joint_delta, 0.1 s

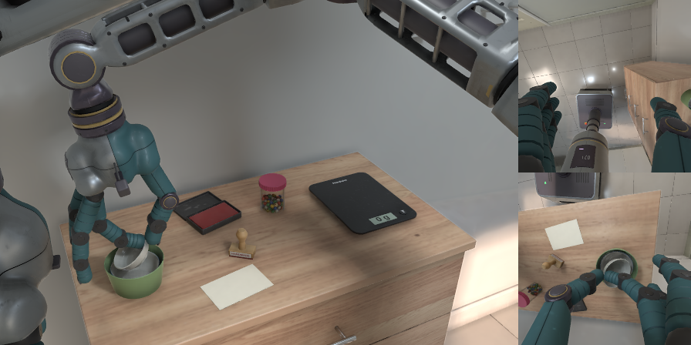R joints -113 -49 -120 85 -64 81 0, 585 -611 108, -17 -1 -99, 98 10 -17, 0, tips 0 -16 233, 37 116 235, 0 11 231, -37 116 235. L joints -33 49 -7 74 -14 68 125, 717 -142 272, 0 0 -100, 0 -100 0, 202, tips 0 120 232, 37 -117 234, 0 -117 234, -37 -117 234. Torso joints 219. Camera 581 229 713, -22 -84 -50, -97 26 -1

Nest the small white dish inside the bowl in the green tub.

R498472510494469518514500t500504498i500500500m500490495r500500500 L500499500501500501500500
